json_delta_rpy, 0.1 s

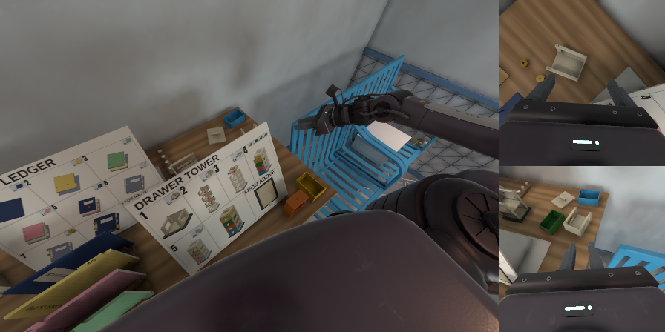R 482 -439 168, 67 42 -62, 53 -85 0, 22. L 456 565 139, 33 37 -87, 77 -64 2, 98. Base. Camera 116 -34 650, 50 -26 -83, -47 -88 0

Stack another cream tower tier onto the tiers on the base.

{"left": {"position": {"x": 1.2, "y": 7.2, "z": -3.4}, "rotation": {"roll": -1.3, "pitch": 0.5, "yaw": 8.4}}}
